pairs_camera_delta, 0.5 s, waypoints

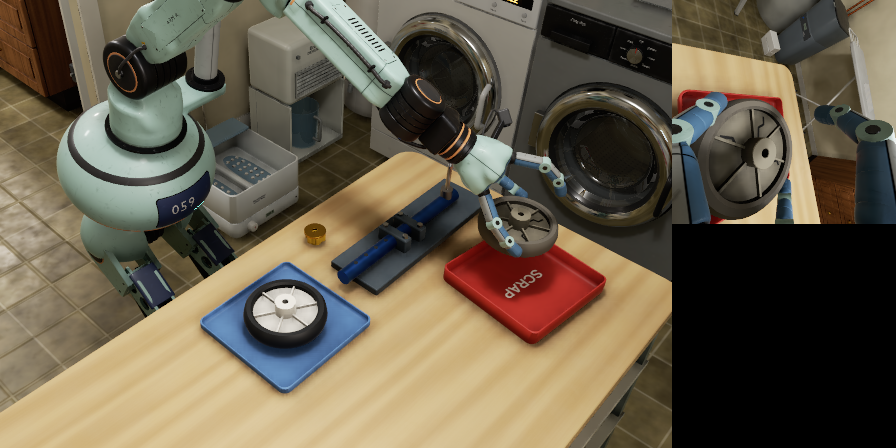R 310 -29 1156, 79 56 24, 10 28 -96, 117, tips 0 -72 146, 38 22 147, -72 42 144. Camera 861, 3 -76 -65

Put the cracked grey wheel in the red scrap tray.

position x=+21 y=+65 z=+3 rotation rx=+0.0 ry=+1.9 rz=+1.3 grip=-20 thumb thumb_x=+1 thumb_y=+19 thumb_z=+2 index index_x=-6 index_y=-4 index_z=-1 middle middle_x=+21 middle_y=-20 middle_z=+6
